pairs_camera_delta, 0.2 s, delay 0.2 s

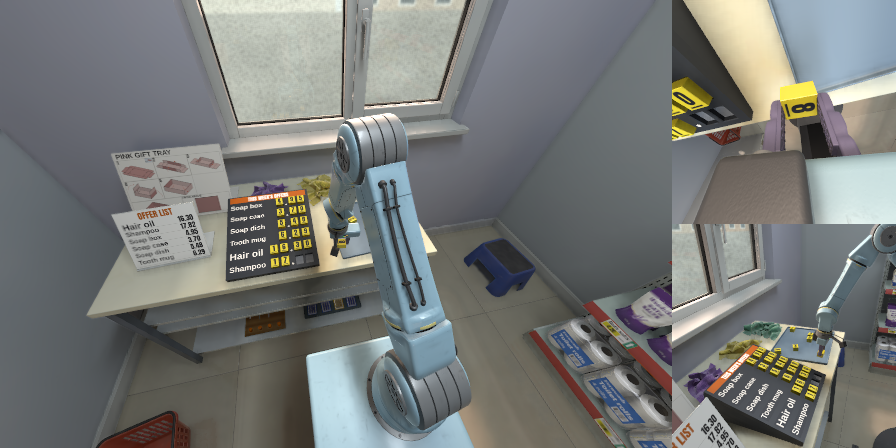R 4 67 838, -2 60 80, 99 -8 8, 32. Camera 732, 0 -69 -73

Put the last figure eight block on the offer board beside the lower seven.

position x=-26 y=+9 z=-12 rotation rx=+1.9 ry=-10.8 rz=-14.0 grip=-31
